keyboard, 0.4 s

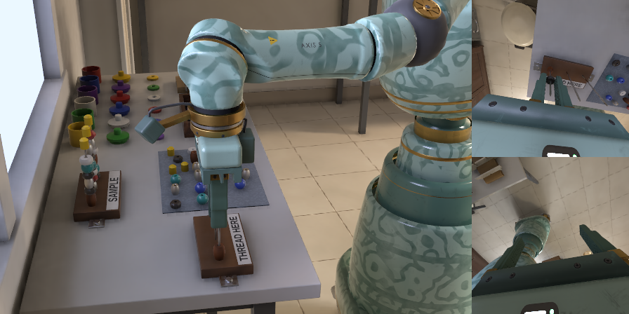R 128 244 1639, 0 100 0, -2 0 100, 110. L -26 433 713, -1 100 0, -14 0 99, 17. Camera 520, 0 44 90, 100 1 0

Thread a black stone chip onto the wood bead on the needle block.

L> f27 x17
